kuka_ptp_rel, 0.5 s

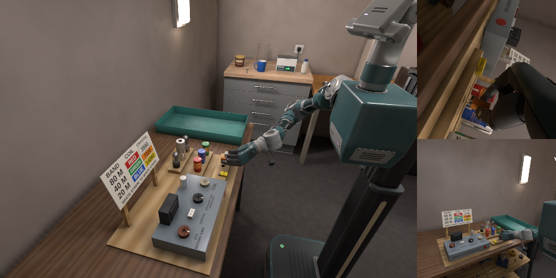R joints 22 51 -64 129 -23 -43 -5, 480 -55 62, 91 -17 -38, 19 98 2, 1, tips 16 34 125, 17 57 126, 7 44 65, -10 42 57, -22 41 52. Torso joints 671. Base. Camera 397 721 668, 17 -83 -54, -98 -20 0

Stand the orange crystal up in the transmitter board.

PTP_REL {A1 -0.87, A2 -0.46, A3 0.05, A4 -0.89, A5 -1.30, A6 0.65, A7 0.49}
GRIP(0.0)
